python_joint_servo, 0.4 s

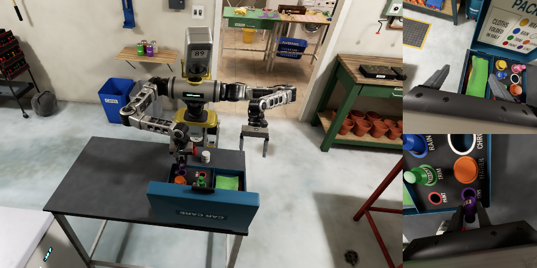R joints 88 17 -87 93 -92 93 -111, 430 -16 108, 0 0 -100, 11 -99 0, 29. L joints 130 66 -110 110 -95 73 44, 506 311 288, 60 0 -80, 0 -100 0, 90. Torso joints 380. Base. Camera 1285 140 1040, -76 -5 -65, -10 99 4
right.servo_j([1.534, 0.297, -1.514, 1.618, -1.600, 1.617, -1.930])
right.gripper.move(0.029)
left.servo_j([2.264, 1.160, -1.921, 1.916, -1.661, 1.273, 0.771])
left.gripper.move(0.090)
torso.move(0.380)
base.move(0.000, 0.000, 0.000)

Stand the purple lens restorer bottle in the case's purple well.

right.servo_j([1.510, 0.287, -1.532, 1.591, -1.625, 1.591, -1.946])
right.gripper.move(0.026)
left.servo_j([2.266, 1.170, -1.920, 1.922, -1.672, 1.270, 0.768])
